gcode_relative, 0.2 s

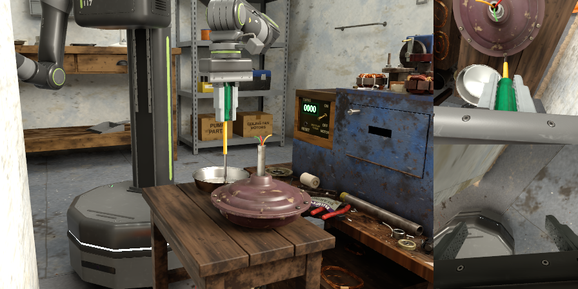R 424 -234 624, 0 0 -100, 0 -100 0, 110. L 430 521 664, 0 1 -100, 83 -55 -1, 20. Camera 1217 816 778, -91 -36 -21, -37 93 0

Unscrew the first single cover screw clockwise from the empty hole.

T2 G91 G1 X-0.5 Y-0.3 Z-0.4 A0.0 B0.1 C-25.7 S0.5
